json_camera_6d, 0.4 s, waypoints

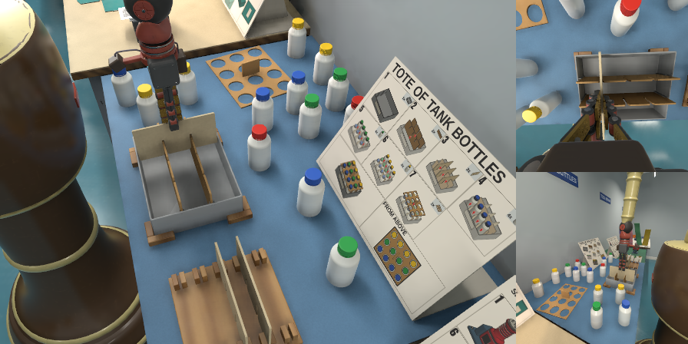R -185 -111 951, 0 66 75, 33 71 -63, 3. Base. Camera 777, 0 -66 -75
{"arm": {"position": [-0.185, -0.111, 0.951], "rotation": [0.945, -0.247, 0.213, 0.326, 0.707, -0.628], "gripper": 0.003}, "base": [0.000, 0.000, 0.000]}

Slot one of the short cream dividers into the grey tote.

{"arm": {"position": [-0.187, -0.104, 0.958], "rotation": [0.946, -0.246, 0.213, 0.326, 0.707, -0.627], "gripper": 0.000}, "base": [0.000, 0.000, 0.000]}
